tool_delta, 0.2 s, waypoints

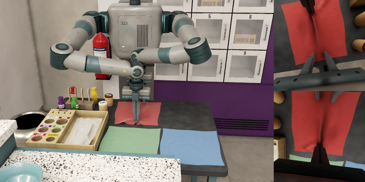R -7 718 1250, 0 100 0, 99 0 -12, 2. L 10 708 1427, 0 100 0, -99 0 12, 40. Base. Camera 731, 0 41 91, 100 1 0

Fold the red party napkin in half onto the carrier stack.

R500501504499501500498 L501500508500500499500 B499500500
